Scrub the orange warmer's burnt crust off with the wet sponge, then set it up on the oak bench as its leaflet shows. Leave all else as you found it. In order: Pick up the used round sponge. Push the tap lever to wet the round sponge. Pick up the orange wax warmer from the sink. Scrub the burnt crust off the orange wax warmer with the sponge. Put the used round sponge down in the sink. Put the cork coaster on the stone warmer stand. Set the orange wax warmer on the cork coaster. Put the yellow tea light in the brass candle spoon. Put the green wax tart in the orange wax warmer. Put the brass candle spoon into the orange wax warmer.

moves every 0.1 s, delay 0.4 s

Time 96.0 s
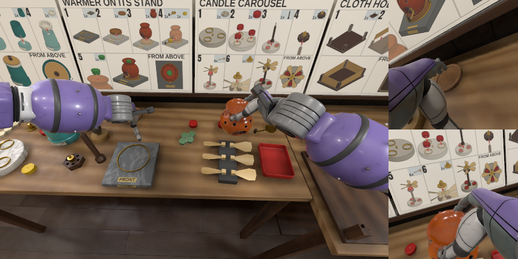C548 R534588352449576540557495582065t517502624i520578625m505587626r487589622e602570266 L437624372499600505541505409096t516535607i521371608m504370609r487370606e408538295 E500548

hold
hold
hold
L500500500
hold
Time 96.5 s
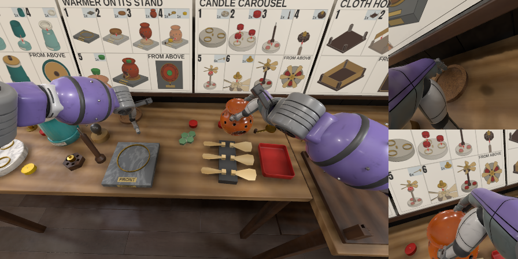C548 R534588352449576540557495582065t517502624i520578625m505587626r487589622e602570266 L433628380499600502545502411096t516535607i521371608m504370609r487370606e415542298 E500548

Rt501532497
hold
hold
hold
hold
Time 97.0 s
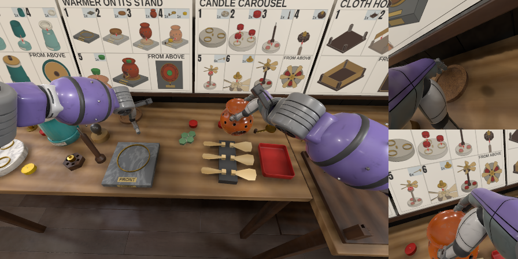C548 R534588352449576540557495582065t517502624i520578625m505587626r487589622e602570266 L433628380499600502545503411096t516535607i521371608m504370609r487370606e415542298 E500548

hold
hold
hold
L500500500500499500500
hold
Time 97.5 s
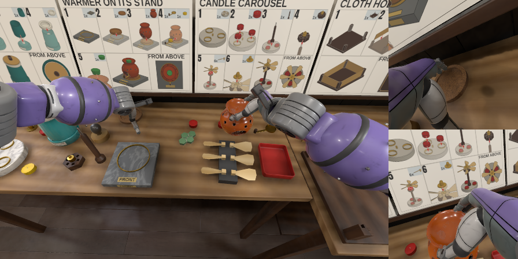C548 R534588352449576540557495582065t517503624i520578625m505587626r487589622e602570266 L433628380499600502545503411096t516535607i521371608m504370609r487370606e415542298 E500548

L500500500
hold
L498501503t500501499i500499499r500499499
L494504510
L491506517499500500500
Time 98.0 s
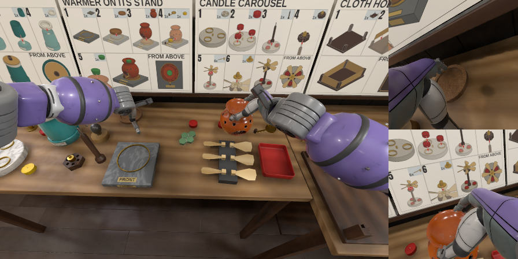C548 R534588352449576540557495582065t517503624i520578625m505587626r487589622e602570266 L433628380499600502546503411096t516535607i521371608m504370609r487370606e415542298 E500548

L490508519
L491509516
Rt499531497 L493511512
L496509507t500496504i500505504m500505504r500505504
Lt500495505
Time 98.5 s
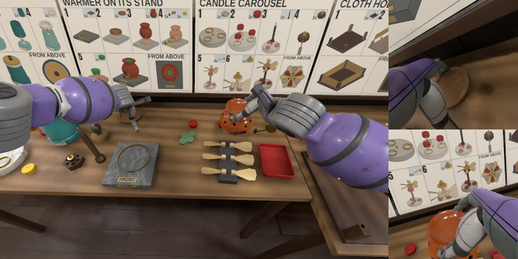C548 R534588352449576540557495582065t517503624i520578625m505587626r487589622e602570266 L430630385499600501546501411096t515536607i521370607m504370609r487369605e420546300 E500548

L500499500i500505504m500505504r500505504
L501498498t500496503i500504504m500505504r500505504
L500498498i500504504m500504504r500505504
L501498499t500497502i500505504m500504504r500505504
L501498499t500497502i500506504m500505504r500505504
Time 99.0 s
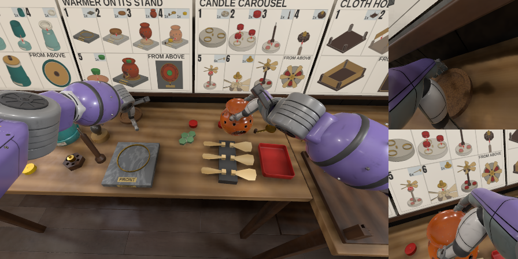C548 R534588352449576540557495582065t517503624i520578625m505587626r487589622e602570266 L428634389499600501546502411096t515533610i521375611m504375612r487374608e425551301 E500548

L501498498t500497502i500506504m500506504r500505503
L501498498t500497502i500505504m500507504r500505503
L501499498t500497502i500505503m500507504r500505503
L501499498t500497502i500506503m500507503r500504503
L501499497t500496503i500507504m500507504r500504503
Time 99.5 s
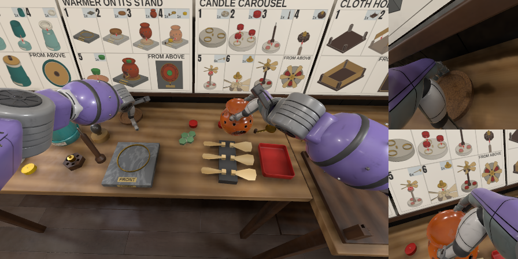C548 R534588352449576540557495582065t517503624i520578625m505587626r487589622e602570266 L428632388499600502546502411096t516528614i521382617m504380618r487381614e424550300 E500548

L501499497t500496503m500507504r500504503
L501499498t500495503i500504503m500506503r500505503
L501499498t500495502i500506503m500508503r500505503
L501498498t500496502m500508503r500506502e499494501
L501498498t500494503i500506502m500508502r500506501
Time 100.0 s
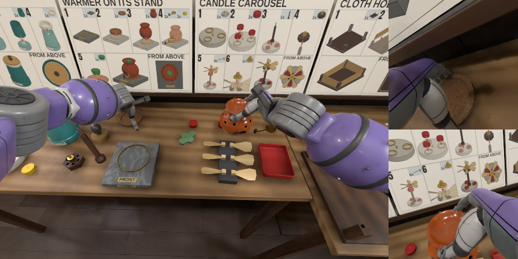C548 R534588352449576540557495582065t517503624i520578625m505587626r487589622e602570266 L429631387498600502546503411096t515523618i521390622m504386622r487388619e422548300 E500548

L502498498i500505501m500507501r500505500
L501499498t500495502i500504500m500506500r500505500
Lt500499500i500497499m500505500r500505500
L502498496t500500499m500505500r500505500
L506493488m500506500r500505500
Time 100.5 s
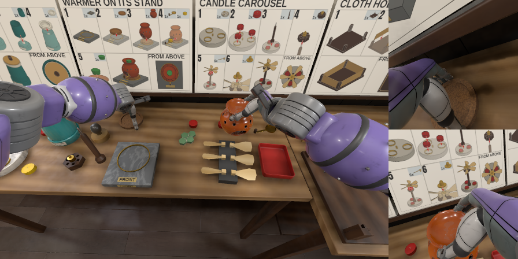C548 R534588352449576540557495582065t517503624i520578625m505587626r487589622e602570266 L429631386499600502546502411096t515516621i521398626m504393625r487396622e421546300 E500548

L510486478t500501500r500505500
L515478469t500497501i500499499m500500501r500501500
L517476462500503500500t500492503i500502501m500500501r500499500
L518481454500509500500t500487503i500504501m500502500r500499500e469477484
L516489449499513500500t500499501i500499499r500504500e469483481
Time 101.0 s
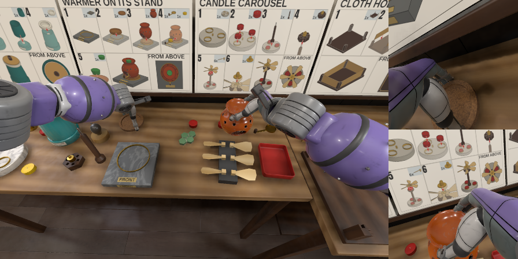C548 R534588352449576540557495582065t517503624i520578625m505587626r487589622e602570266 L432627381499600502546502411096t515516621i521399626m504403625r487404622e416542299 E500548

L515494446499516500500t500501501i500501499m500504500r500505500e470489478
L514497446499517500500t500499501i500501499m500505500r500505500e472494477
Rt498531497r500495501 L513499447499516499500t500492501i500503499m500505500r500505500e474500476
L511503450498512499500t500496501i500504500m500505500r500505500e476509476
L505506459499507500500t500497500i500504500m500505500r500505500
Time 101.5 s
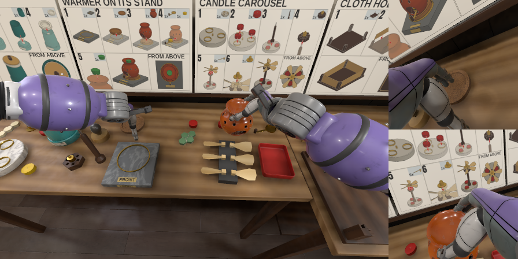C548 R534588352449576540557495582065t517503624i520578625m505587626r487589622e602570266 L441619357498600503531503405092t515510623i521402626m504405625r488407622e400532290 E500548

Rr500496500 L501508473t500497499i500505500m500505500r500505500
L500505487m500505500r500505500
Lt500496500i500504500m500505500r500505500
Lt500495500i500505500m500505500r500505500
Lt500494500i500505500m500505500r500505500
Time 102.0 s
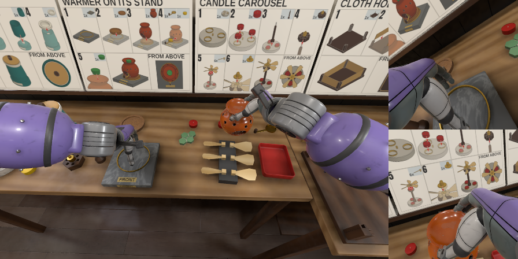C548 R534588352449576540557495582065t517503624i520578625m505587626r487589622e602570266 L445620336499600503513503401080t515504625i521407626m504412625r488414622e390535280 E500548

Li500505500m500505500r500505500
Lt500495500i500505500m500505500r500505500
Lt500494500i500505500m500505500r500505500
Lt500494500i500505500m500505500r500505500
Lt500495500i500505500m500505500r500505500
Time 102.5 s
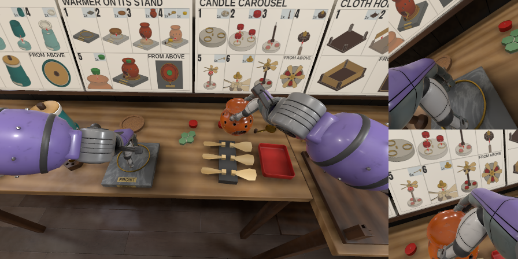C548 R534588352449576540557495582065t517503624i520578625m505588626r488589622e602570266 L445621334499600502513502401062t515495624i521415625m504420626r488422622e389536279 E500548

Lt500495500i500505500m500505500r500505500
Lt500495500i500505500m500505500r500505500
Lt500495500i500505500m500505500r500505500
Lt500495500i500505500m500505500r500505500
Lt500495500i500505500m500506500r500505500
